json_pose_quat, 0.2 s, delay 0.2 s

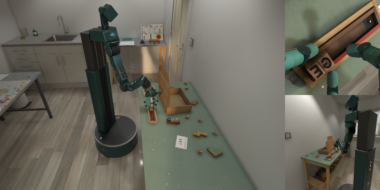R 512 -165 50, 23 -39 -89, -59 -79 19, 48, tips 0 -33 152, 28 16 152, -28 16 152. Base. Camera 886 -1236 929, -33 77 -55, 92 39 -1
{"arm": {"position": [0.512, -0.165, 0.050], "rotation": [0.158, 0.929, -0.286, 0.173], "gripper": 0.048, "thumb": [0.000, -0.033, 0.152], "index": [0.028, 0.016, 0.152], "middle": [-0.028, 0.016, 0.152]}, "base": [0.000, 0.000, 0.000]}

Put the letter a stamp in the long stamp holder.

{"arm": {"position": [0.496, -0.153, 0.079], "rotation": [0.160, 0.927, -0.286, 0.181], "gripper": 0.056, "thumb": [0.000, -0.037, 0.152], "index": [0.031, 0.018, 0.152], "middle": [-0.032, 0.019, 0.152]}}
